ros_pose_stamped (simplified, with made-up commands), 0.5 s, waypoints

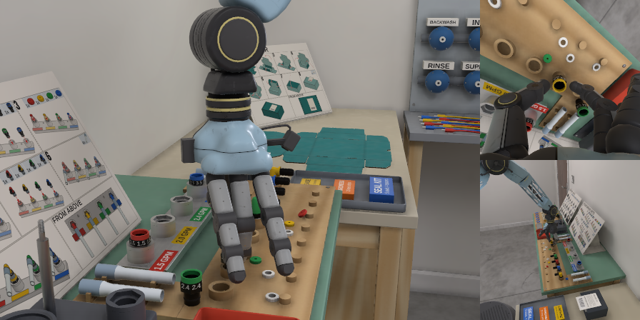R 749 -23 49, -1 5 -100, -15 99 5, 36, tips 0 -31 176, 30 124 157, 0 29 178, -30 125 157. Camera 844 692 375, -14 -95 -28, -99 15 0
pose: {position: {x: 0.7491, y: -0.0231, z: 0.0491}, orientation: {x: 0.078, y: -0.997, z: -0.025, w: 0.003}}
gripper: {position: 0.0364}
thumb: {thumb_x: 0.0000, thumb_y: -0.0309, thumb_z: 0.1755}
index: {index_x: 0.0303, index_y: 0.1245, index_z: 0.1571}
middle: {middle_x: 0.0000, middle_y: 0.0288, middle_z: 0.1784}
ring: {ring_x: -0.0303, ring_y: 0.1245, ring_z: 0.1570}

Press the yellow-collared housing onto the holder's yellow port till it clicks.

pose: {position: {x: 0.7491, y: -0.0230, z: 0.0489}, orientation: {x: 0.078, y: -0.997, z: -0.025, w: 0.002}}
gripper: {position: 0.0248}
thumb: {thumb_x: 0.0000, thumb_y: -0.0250, thumb_z: 0.1759}
index: {index_x: 0.0303, index_y: 0.1244, index_z: 0.1572}
middle: {middle_x: 0.0000, middle_y: 0.0218, middle_z: 0.1784}
ring: {ring_x: -0.0303, ring_y: 0.1244, ring_z: 0.1571}
